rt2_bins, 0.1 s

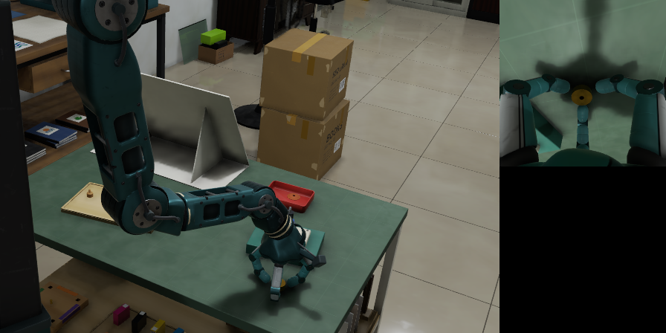R 450 -28 2, 0 0 -100, -96 29 0, 44, tips 0 -30 136, 26 15 136, -26 15 136. Base. Camera -297 -812 871, 56 68 -47, 80 -60 7

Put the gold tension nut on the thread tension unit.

0 128 128 128 128 128 128 182 128 130 128 128 128 128 128 128 128 128 128 128
